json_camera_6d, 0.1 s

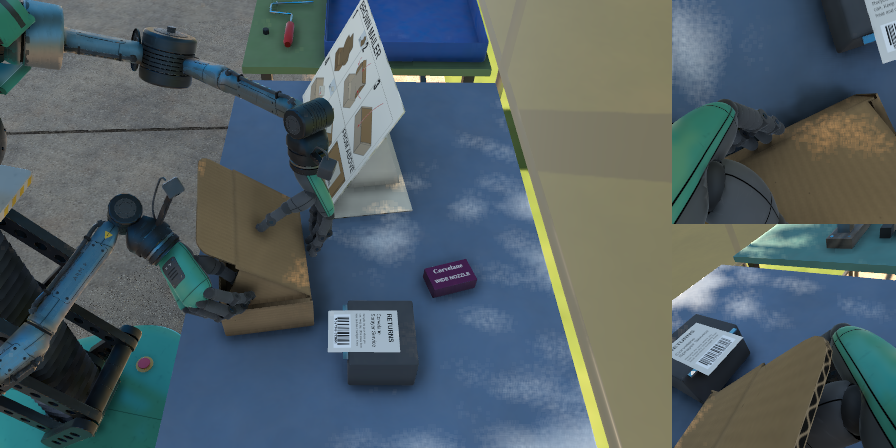R -147 110 907, 73 29 61, 24 74 -63, 7, tips 15 34 124, 21 56 125, 4 57 125, -12 55 121, -27 54 110. L -82 24 983, -62 73 30, -72 -37 -58, 96, tips 15 11 123, 21 -104 125, 4 -105 125, -13 -105 122, -28 -103 103. Base. Camera 876, 0 -65 -76
{"right": {"position": [-0.147, 0.110, 0.907], "rotation": [0.637, -0.608, -0.474, 0.236, 0.739, -0.631], "gripper": 0.007, "thumb": [0.015, 0.034, 0.124], "index": [0.021, 0.056, 0.125], "middle": [0.004, 0.057, 0.125], "ring": [-0.012, 0.055, 0.121], "little": [-0.027, 0.054, 0.110]}, "left": {"position": [-0.082, 0.024, 0.983], "rotation": [0.314, 0.577, -0.754, -0.723, -0.369, -0.584], "gripper": 0.096, "thumb": [0.015, 0.011, 0.123], "index": [0.021, -0.104, 0.125], "middle": [0.004, -0.105, 0.125], "ring": [-0.013, -0.105, 0.122], "little": [-0.028, -0.103, 0.103]}, "base": [0.000, 0.000, 0.000]}

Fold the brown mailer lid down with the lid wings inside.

{"right": {"position": [-0.147, 0.110, 0.907], "rotation": [0.636, -0.609, -0.474, 0.237, 0.739, -0.631], "gripper": 0.023, "thumb": [0.015, 0.027, 0.124], "index": [0.021, 0.064, 0.125], "middle": [0.004, 0.065, 0.125], "ring": [-0.012, 0.065, 0.121], "little": [-0.027, 0.068, 0.110]}, "left": {"position": [-0.082, 0.025, 0.983], "rotation": [0.314, 0.577, -0.754, -0.724, -0.369, -0.583], "gripper": 0.096, "thumb": [0.015, 0.010, 0.123], "index": [0.021, -0.104, 0.125], "middle": [0.004, -0.104, 0.125], "ring": [-0.013, -0.105, 0.122], "little": [-0.028, -0.103, 0.102]}, "base": [0.000, 0.000, 0.000]}
